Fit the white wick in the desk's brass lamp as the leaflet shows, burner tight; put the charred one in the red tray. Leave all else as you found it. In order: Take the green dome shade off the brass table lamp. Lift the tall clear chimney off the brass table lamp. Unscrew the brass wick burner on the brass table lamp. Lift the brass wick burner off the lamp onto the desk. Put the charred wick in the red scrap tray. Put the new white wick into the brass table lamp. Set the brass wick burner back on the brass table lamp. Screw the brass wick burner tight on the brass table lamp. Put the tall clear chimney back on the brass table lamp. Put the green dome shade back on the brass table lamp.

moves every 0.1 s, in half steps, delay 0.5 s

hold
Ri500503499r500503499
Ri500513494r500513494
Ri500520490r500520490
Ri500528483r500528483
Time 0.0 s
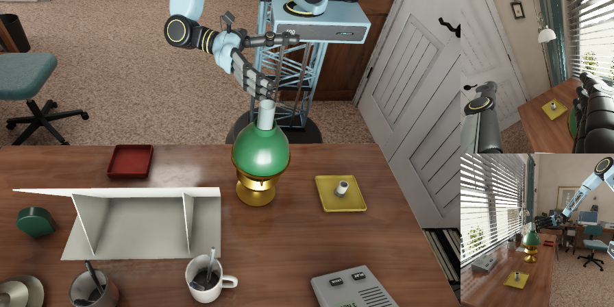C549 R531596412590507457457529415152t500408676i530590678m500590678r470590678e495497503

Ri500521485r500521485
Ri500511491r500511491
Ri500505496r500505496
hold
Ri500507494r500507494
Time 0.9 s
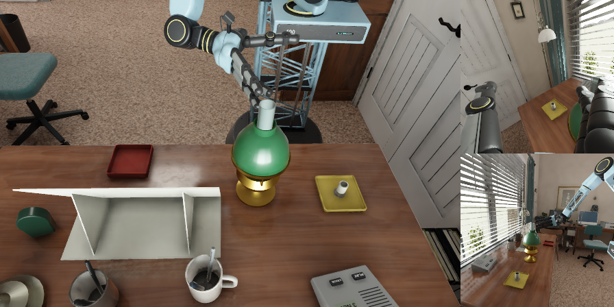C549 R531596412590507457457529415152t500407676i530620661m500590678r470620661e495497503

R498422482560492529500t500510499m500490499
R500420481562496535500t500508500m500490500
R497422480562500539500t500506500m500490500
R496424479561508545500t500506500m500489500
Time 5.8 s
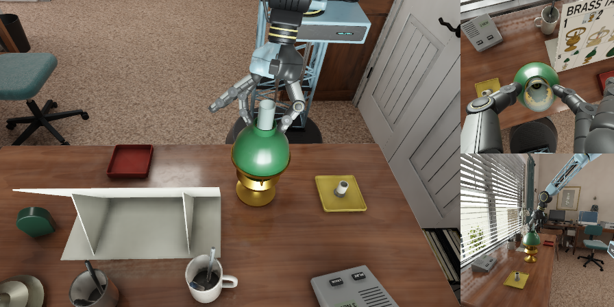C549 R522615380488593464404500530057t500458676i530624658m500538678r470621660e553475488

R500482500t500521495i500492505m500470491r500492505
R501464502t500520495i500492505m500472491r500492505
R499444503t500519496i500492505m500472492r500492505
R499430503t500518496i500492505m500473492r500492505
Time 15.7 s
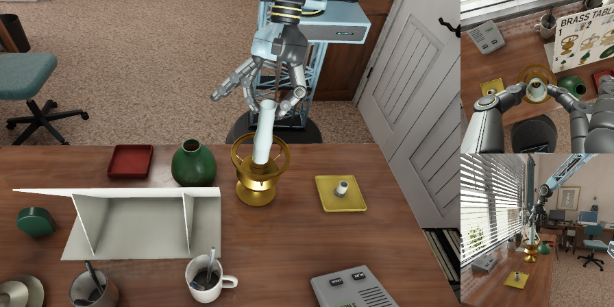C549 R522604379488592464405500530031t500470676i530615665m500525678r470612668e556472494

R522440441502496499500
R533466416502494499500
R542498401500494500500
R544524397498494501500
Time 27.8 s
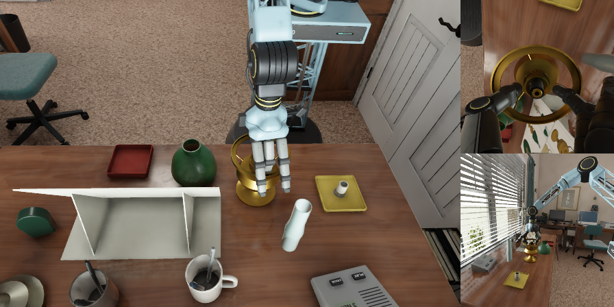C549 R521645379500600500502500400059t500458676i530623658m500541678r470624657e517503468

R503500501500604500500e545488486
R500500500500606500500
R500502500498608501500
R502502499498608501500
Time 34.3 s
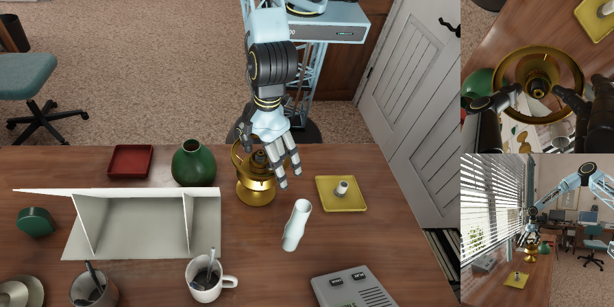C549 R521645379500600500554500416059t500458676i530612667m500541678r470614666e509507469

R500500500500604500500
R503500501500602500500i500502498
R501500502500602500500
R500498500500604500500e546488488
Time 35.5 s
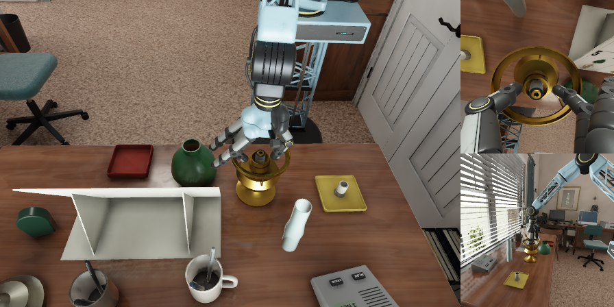C549 R522646379500600500400500509059t500458676i530623659m500541678r470624657e539497461

R497504499500564500500e524502490
R500502500498534501500
hold
hold
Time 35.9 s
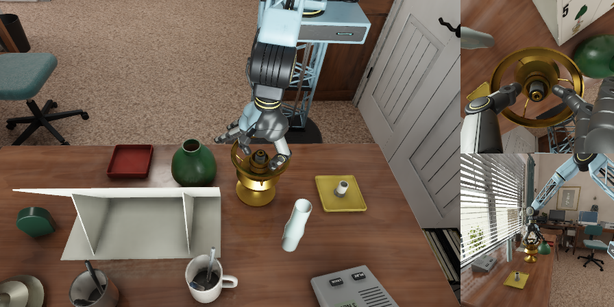C549 R522647379500600500433500575059t500458676i530623659m500540678r470624657e548498457

hold
R500498500t500502500i500502498m500498500
R500496500t500506500m500494500
Rt500509500m500491500
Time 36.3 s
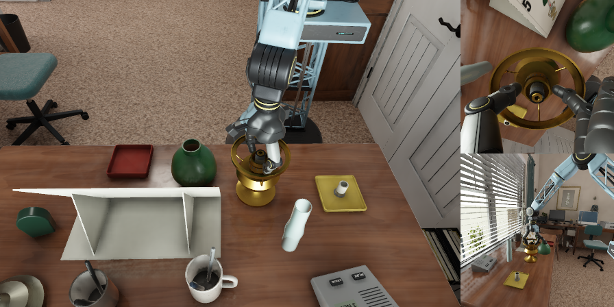C549 R521647379500600500459500591058t500458676i530623659m500540678r470624657e551498456

Rt500502500m500497500
Rt500509498i500500499m500486497r500496504
Rt500517495i500497502m500473491r500493506
Rt500523493i500494505m500465487r500493506
R502498499500496500500i500494504r500492506
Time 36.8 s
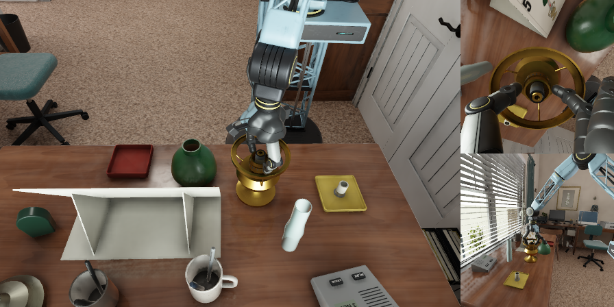C549 R521647379500600500458500591052t500461676i530622660m500536678r470624657e551498456

R502498499500472500500t500524493i500496503m500464487r500492506
R500498500500444500500i500496503r500492506
R500498500500418500500i500493504r500492505
R500498500500402500500i500497502r500492505e453500515
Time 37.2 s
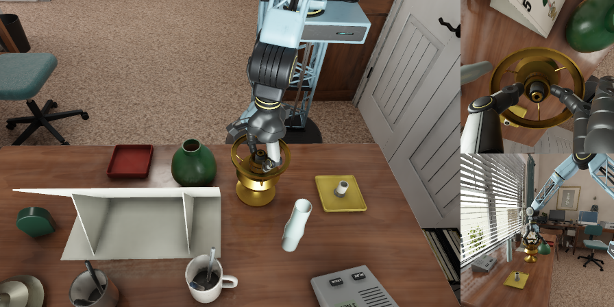C549 R521647379500600500458500591045t500464675i530616664m500533677r470620661e551498456

R500500500501394502500i500498501r500492505
R498500501500394500500i500496502r500492505
R499500503502394499500e447504517
R498500501502396499500
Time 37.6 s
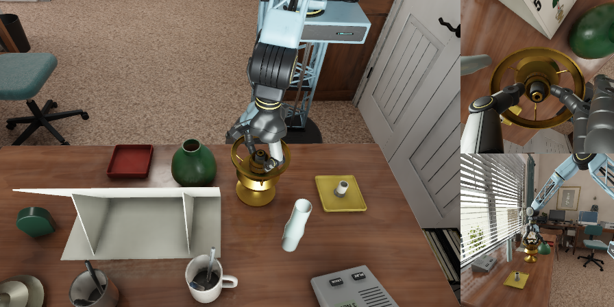C549 R521647379500600500437500577044t500465675i530611668m500533677r470611668e548498457

R498500501501396502500i500496502r500499500
R498500501500394500500e448510518
R498500501500394500500i500496502r500499500
R497500502500394500500i500496502r500498501
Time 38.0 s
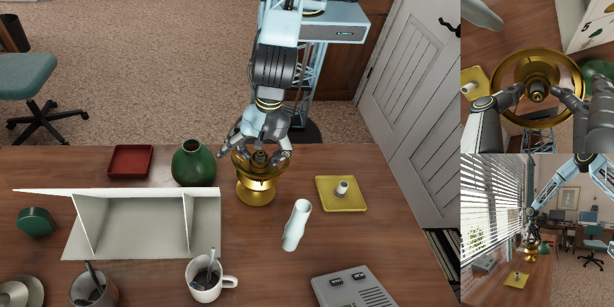C549 R522647379500600500401500515044t500465675i530605672m500533677r470601674e538498460

R498500501501396502500e448516516
R497500502501396502500i500497501r500497501
R496502500500396500500
R496500500500394500500
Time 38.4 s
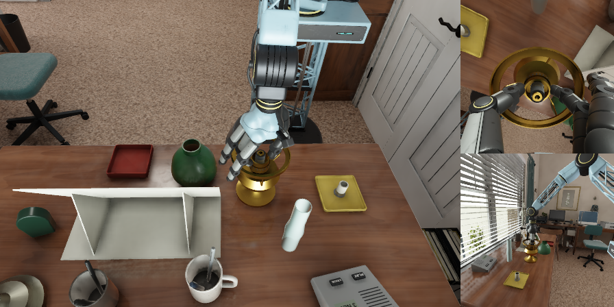C549 R522647379500600500418500443044t500465675i530600674m500533678r470599675e528500463

R496500500500394500500i500499500r500499500
R496502500500398500500e447526514
R496502500501400502500
R494502499501400502500
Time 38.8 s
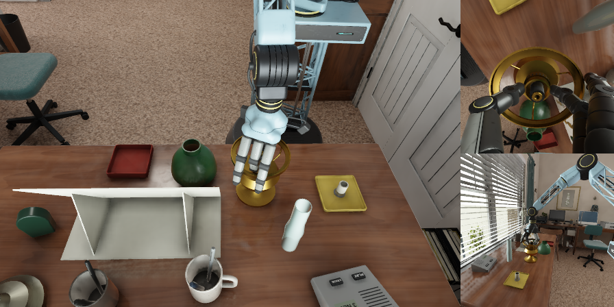C549 R522647379500600500477500403044t500465675i530596676m500533678r470596676e518503466

R497502499500398500500e452532513
R496502498500400500500
R496502498500400500500e452536513
R496502498501408502500
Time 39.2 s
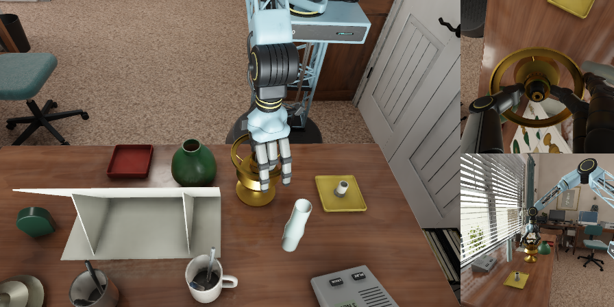C549 R522647379500600500549500413044t500465675i530595676m500533678r470594676e508508469

R497502499501420502500
R497500499500446500500
R499496498500476500500
R499492498
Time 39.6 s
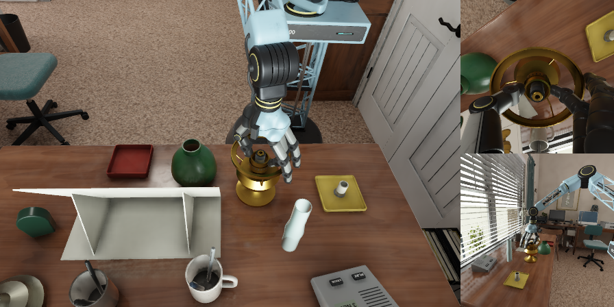C549 R522647379500600500594500466044t500465675i530595676m500533678r470594676e499513472

R500490500
R499492503e498498504
hold
hold
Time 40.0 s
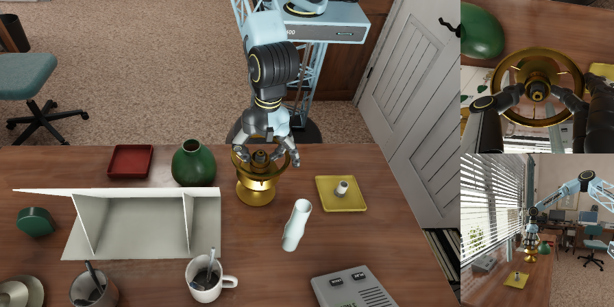C549 R522646379500600500599500514044t500465675i530595676m500533678r470594676e494517473

R502500499
hold
hold
hold
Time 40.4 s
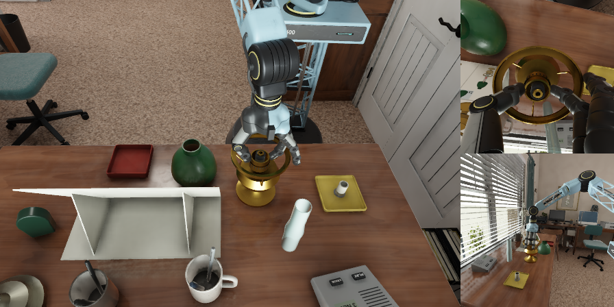C549 R521645379500600500599500514044t500465675i530595676m500533678r470594676e494517474

R501500502
R502496503
R502482503
R501464502
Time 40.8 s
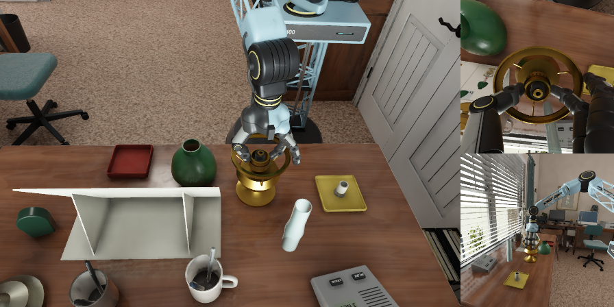C549 R521645379500600500599500514044t500465675i530595676m500533678r470594676e494517474

R500448500
R503436501
R515426509500508500500e517460527
R534422524500520500500
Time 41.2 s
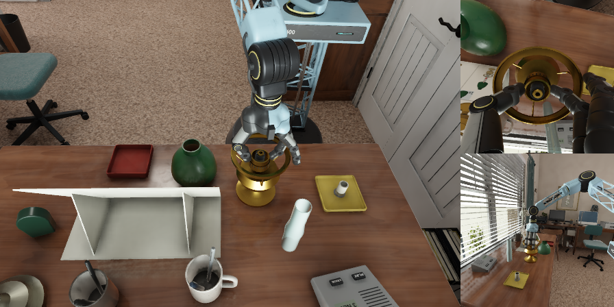C549 R522644379500600500599500514044t500465675i530595676m500533678r470594676e495516474

R559440541500536500500
R581466555502548499500
R593498562502556499500
R589520564502564499500e563450510
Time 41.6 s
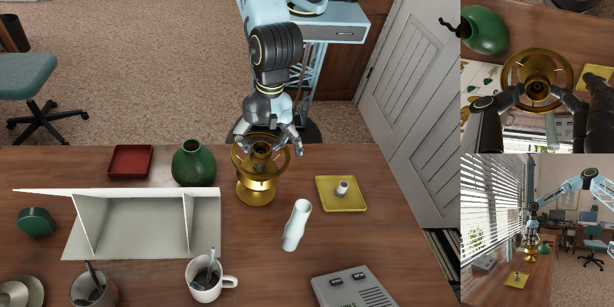C549 R522634379500600500599500514044t500465675i530595676m500533678r470594676e497509479

R580544561501568497500
R573562556501570497500
R561580549501572497500
R551592541500572500500
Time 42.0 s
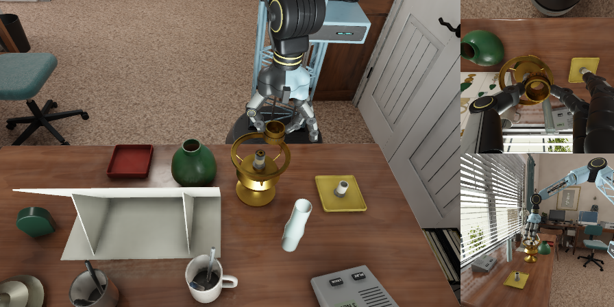C549 R535624388500600500599500487044t500465675i530595676m500533678r470594676e509496485

R536602532500568500500
R527606525499564498500e536528433
R518608517499558498500e528538428
R510604513500548500500
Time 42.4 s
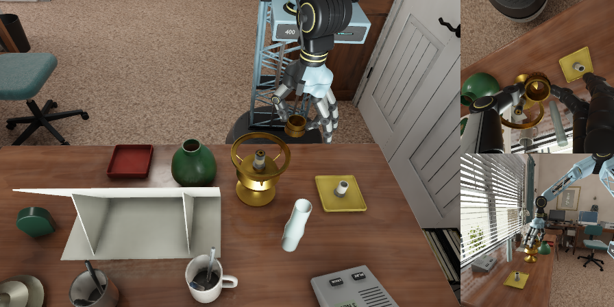C549 R550634401500600500582500442044t500465675i530595676m500533678r470594676e521490482

R506592506500536500500
R504576502500522500500
R500558500498510501500
R500544500
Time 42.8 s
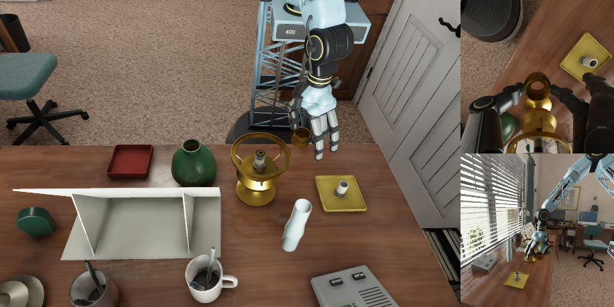C549 R557654407500600500546500411044t500465675i530595676m500533678r470594676e529495469

R500530500
R498520501
R500510500500500500500
hold
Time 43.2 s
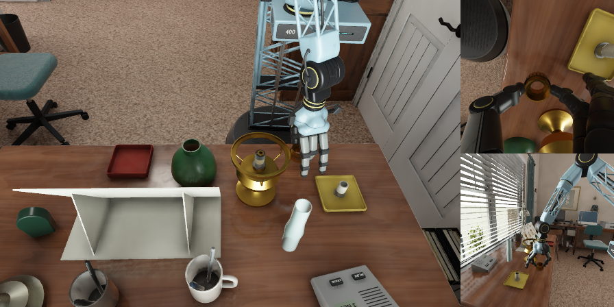C549 R558672408500600501524501403044t500465675i530595676m500533678r470594676e534503457

hold
Rt500512497m500481495
Rt500501500m500499500
R500504500t500499500m500501500
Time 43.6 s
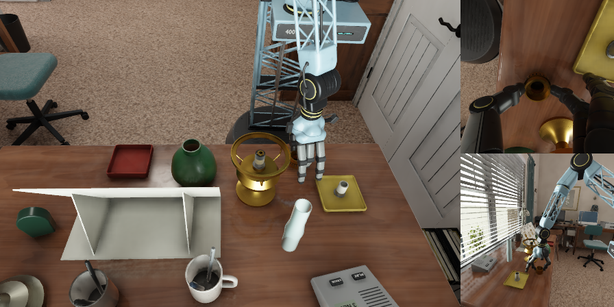C549 R558678408500600500524500403044t500465675i530595676m500533678r470594676e536505454

hold
R500500500t500499500
R500494500m500501500
R500480500t500496500i500502499m500505500r500502499
R501462502t500494500i500515492m500506500r500515492
R503440501i500520489m500504500r500520489
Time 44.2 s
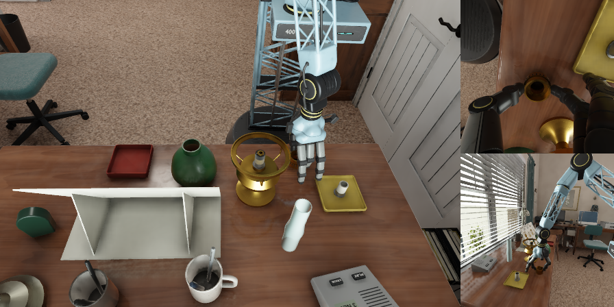C549 R558678408500600500524500403048t500463675i530595676m500535678r470594676e536505454

R509424499t500497500i500520488m500501500r500517490e488458552
R517410497499504498500t500499500i500515489r500514490
R527400495497512499500i500510492r500511491
R533392489493536500500r500509493
